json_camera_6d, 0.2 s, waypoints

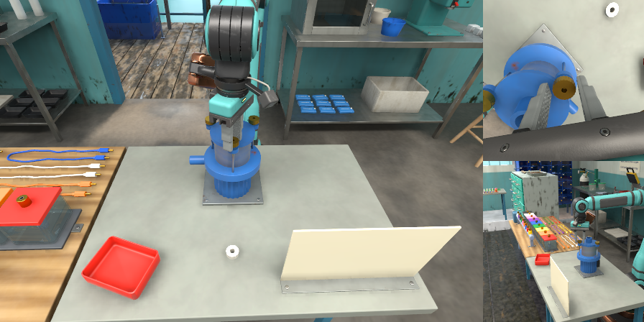R -20 -47 596, -2 75 66, -43 59 -68, 35. Camera 582, 2 -75 -66
{"arm": {"position": [-0.020, -0.047, 0.596], "rotation": [0.902, 0.302, -0.309, -0.431, 0.591, -0.682], "gripper": 0.035}}

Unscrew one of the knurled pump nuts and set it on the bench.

{"arm": {"position": [-0.019, -0.047, 0.596], "rotation": [0.963, 0.195, -0.185, -0.268, 0.636, -0.724], "gripper": 0.015}}
